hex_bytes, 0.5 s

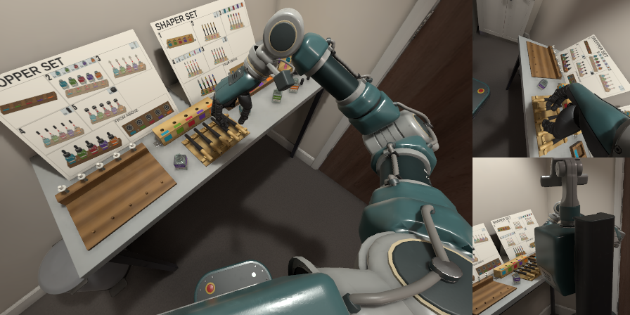R -8 358 352, 4 100 1, -99 4 -10, 25, tips 15 27 124, 24 67 125, 6 67 125, -10 40 66, -22 39 59. Base. Camera 532, 0 83 55, 100 0 0

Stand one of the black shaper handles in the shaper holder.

707B98A9C8147DC350BE0800800800800800800800800800800800800800800800800800800
